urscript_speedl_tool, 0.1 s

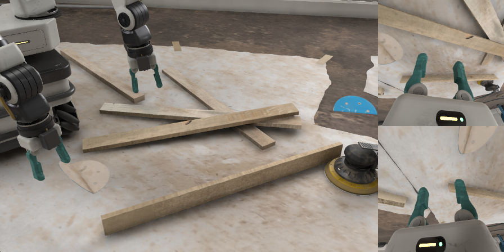R -294 496 583, 12 99 -5, 57 -3 82, 52. L -115 456 886, 13 99 -4, 96 -12 25, 52. Camera 655, 0 56 83, 100 -1 0

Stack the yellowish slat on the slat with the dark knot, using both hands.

speedl(in_tool([-0.098, 0.012, 0.052, -0.03, -0.39, -0.94]), a=5) # right
rq_move(71) # right
speedl(in_tool([-0.218, 0.068, 0.090, -0.40, -0.15, 1.10]), a=5) # left
rq_move(71) # left
